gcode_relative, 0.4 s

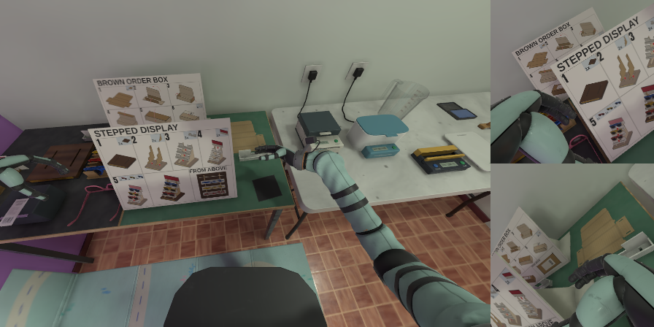R 508 -47 906, -12 99 0, 86 11 -50, 62, tips 13 2 105, 18 76 106, 4 77 105. L 354 465 982, -5 -34 -94, -99 -10 9, 62, tips 13 -2 105, 18 -76 106, 3 -77 105. Base. Head 0 45. Camera 151 2 1340, 59 0 -81, 0 -100 0

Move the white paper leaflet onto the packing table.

T1 G91 G1 X5.6 Y29.0 Z-6.7 A-0.1 B0.1 C0.5 S27.1
T1 M100 (thumb) 0.0 13.1 0.2
T1 M100 (index) 0.0 -14.2 0.1
T1 M100 (middle) 0.0 -15.1 0.1
T2 G91 G1 X23.2 Y14.2 Z-23.5 A-20.8 B5.3 C5.9 S27.5
T2 M100 (thumb) 0.0 -12.7 0.2
T2 M100 (index) 0.0 15.0 0.1
T2 M100 (middle) 0.0 15.1 0.1
